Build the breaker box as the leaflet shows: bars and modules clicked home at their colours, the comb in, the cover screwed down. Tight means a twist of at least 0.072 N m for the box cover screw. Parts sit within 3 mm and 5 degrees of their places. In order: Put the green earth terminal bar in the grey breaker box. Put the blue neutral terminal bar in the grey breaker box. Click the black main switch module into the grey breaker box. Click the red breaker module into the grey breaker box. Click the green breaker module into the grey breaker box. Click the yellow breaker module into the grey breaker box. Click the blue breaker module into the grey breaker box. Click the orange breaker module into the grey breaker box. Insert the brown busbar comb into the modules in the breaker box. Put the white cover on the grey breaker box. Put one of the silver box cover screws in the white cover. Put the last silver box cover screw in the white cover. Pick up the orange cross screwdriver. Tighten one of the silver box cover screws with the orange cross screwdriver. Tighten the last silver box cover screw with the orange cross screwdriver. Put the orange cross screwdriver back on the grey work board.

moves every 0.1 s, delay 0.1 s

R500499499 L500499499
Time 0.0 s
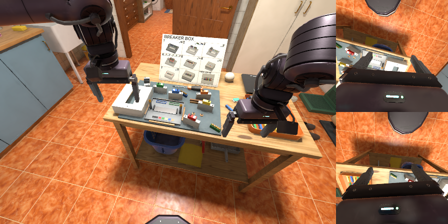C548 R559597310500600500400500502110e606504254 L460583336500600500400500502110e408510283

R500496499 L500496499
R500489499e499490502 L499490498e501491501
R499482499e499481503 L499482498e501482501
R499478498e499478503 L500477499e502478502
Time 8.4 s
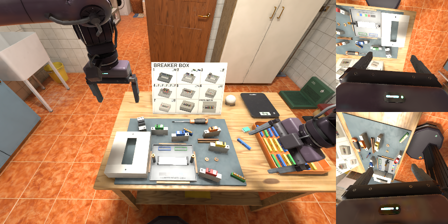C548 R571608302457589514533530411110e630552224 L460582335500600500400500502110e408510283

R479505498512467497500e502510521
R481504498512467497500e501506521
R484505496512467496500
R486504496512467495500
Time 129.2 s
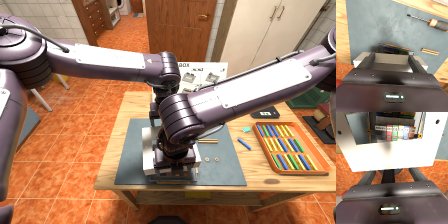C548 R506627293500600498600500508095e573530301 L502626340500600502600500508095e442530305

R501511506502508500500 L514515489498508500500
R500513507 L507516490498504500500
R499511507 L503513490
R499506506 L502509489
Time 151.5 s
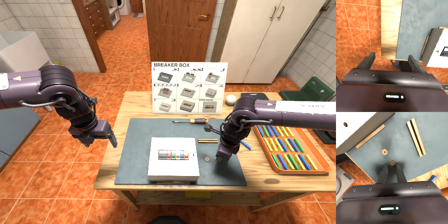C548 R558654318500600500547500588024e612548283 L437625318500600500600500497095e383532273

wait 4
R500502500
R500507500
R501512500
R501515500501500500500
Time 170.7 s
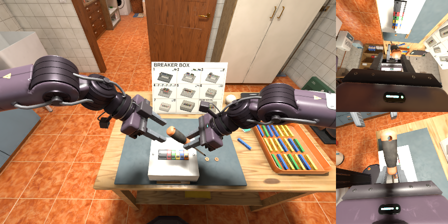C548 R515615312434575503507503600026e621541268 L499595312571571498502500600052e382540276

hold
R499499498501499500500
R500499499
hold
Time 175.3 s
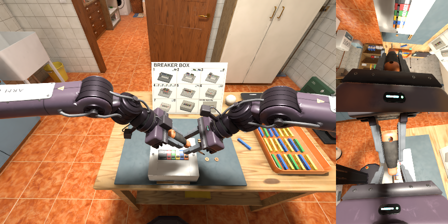C548 R515615311433574502503500600046e621541267 L512608311571571497504500600033e392544289

R499499499
hold
R500499499
R503496499
R507492499
R513486498
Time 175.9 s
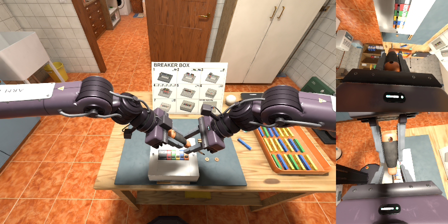C548 R517612311433574502503500600046e622541265 L512608311571571497504500600033e392543288

R519483498500500501500 L499499499
R527485498500500503500 L495499499497497503500
R534490498500500505500 L491498500494492508500
R541497498500500507500 L486497502490486514500e511481505
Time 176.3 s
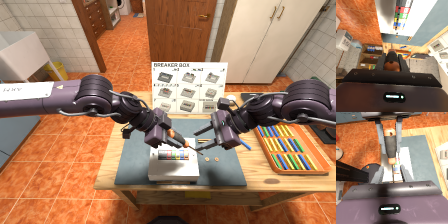C548 R528607311430571503503499600046e628546252 L510608312567574498498505600033e393542289

R546502499500500509500 L480496504486481519500e515476507
R548503499500500510500 L476495505486477521500e519475507
R548504498500500510500 L474494505487475522500e523475508
R546504498500500509500 L472494505489473523500e526474508
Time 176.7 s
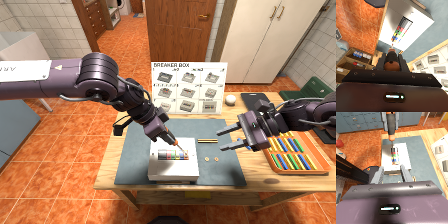C548 R549608311420560503504499600046e631557235 L499606314541591499461518590033e400531291

R542503499500500508500 L472494504491472523500e528475508
R531502499500499506500 L473494504493472522500e529476507
R520501499500499504500 L475494504496474520500e531471502
R509500499 L480495503498480516500e528471497
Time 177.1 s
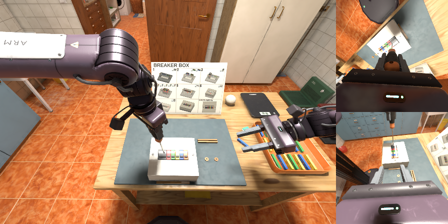C548 R563610310414551503503499600046e630560231 L488604317509600500424507564033e412520293

R501499498500500500500 L486496501499487510500e521478495
R498499498 L492497499500493505500e511489497
Le505497500
hold
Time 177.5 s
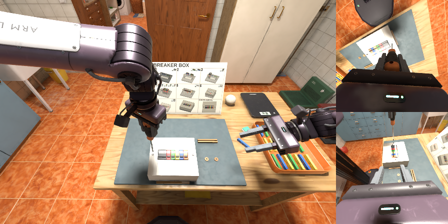C548 R564609310414551503503499600046e631560231 L485603317500600500416500554033e417514292

hold
hold
hold
L498499499
hold
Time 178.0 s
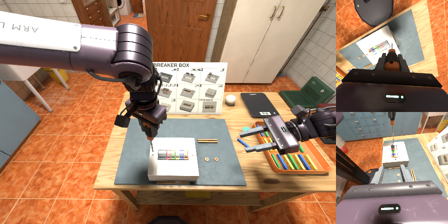C548 R564609310414551503503499600046e630560231 L485603317500600500416500554033e417514291

L498500499
hold
hold
hold
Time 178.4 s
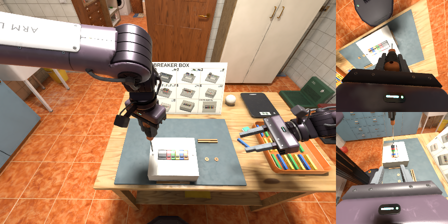C548 R564609310414551503503499600046e631560231 L484603317500600500416500554033e417514291

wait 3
L499503499
L499506498
L498508498
L498508499
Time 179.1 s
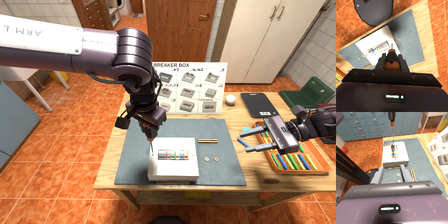C548 R564609310414551503503499600046e631560231 L484606317500600500416500554033e417515292

L499509499
L499509498500503500500
L499505498500515500500
L499503498500529500500e504495498
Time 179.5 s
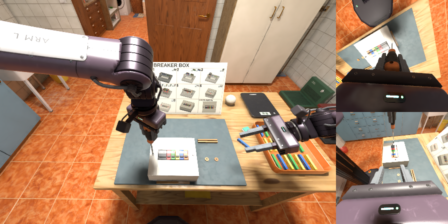C548 R564609310414551503503499600046e631560231 L484608317499600500421499562033e417516293

L499503499499541500500
L498503498499550500500e505492497
L498502498500554500500
L498502498500554500500e506491495
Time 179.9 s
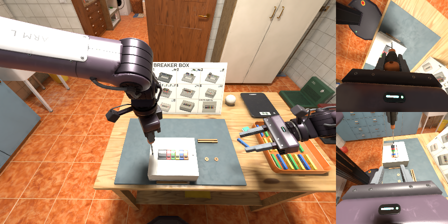C548 R564610310414551503503499600046e631560231 L484609317500600500481500598033e418512291

L498502498500554500500
L498502498500554500500e507490495
L498502498500554500500
L497502498500554500500
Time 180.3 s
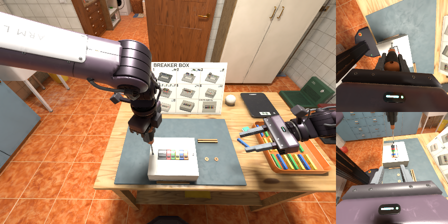C548 R564610310414551503503499600046e631560231 L484609317500600500566500575033e420508288

L497502498500555500500e509490494
L498502499500554501500
L498502499501554501500
L497502499501554500500e510490492
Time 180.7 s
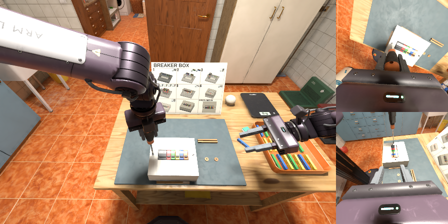C548 R564610310414551503503499600046e630560231 L484609317500600500599500512033e423504286

L497502500500555500500
L498502500501555501500e505499500
L498502500501554501500
L498502500500554500500e501502503
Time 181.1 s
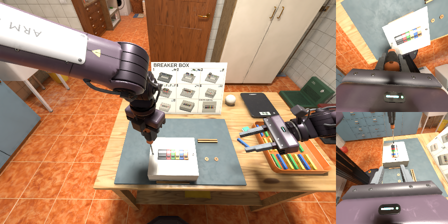C548 R564609310414551503503499600046e630560231 L484608317500600500576500435033e425501283

L498502500501554500500e501502503
L498502500501554500500e501502503
L498502500501554500500e503501502
L499502500501554500500e502502503
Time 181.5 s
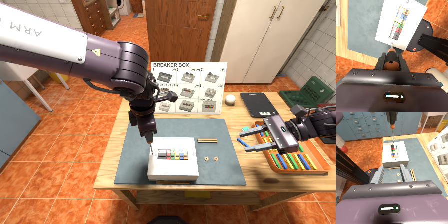C548 R564609310414551503503499600046e631560231 L484609317501600500494500400033e425501284

L499502500501554500500
L499502500501551500500e503502503
L499502500501531500500
L499502500500511500500
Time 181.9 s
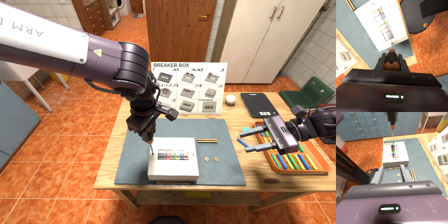C548 R564609310414551503503499600046e630560231 L484609318500600499440500420033e425501284

hold
hold
L499497499
L499493499501496500500
